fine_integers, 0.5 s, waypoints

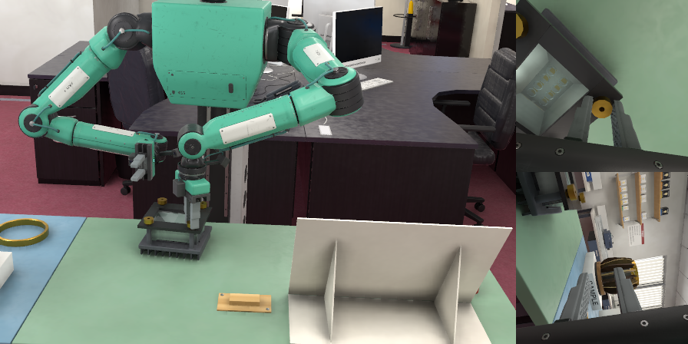R 301 -171 125, 100 0 0, 0 0 100, 30. L 544 48 103, 0 0 -100, 81 58 -1, 24. Base. Camera 2004 375 805, -93 -11 -35, -13 99 4
30108,-17110,12522,12096,12110,12111,2997,54445,4834,10345,-14384,-27896,71,2360,0,0,0

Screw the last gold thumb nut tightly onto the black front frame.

30124,-17111,12527,12096,12113,12109,2996,54467,4865,10252,-27576,-14943,79,48,-10,5,2
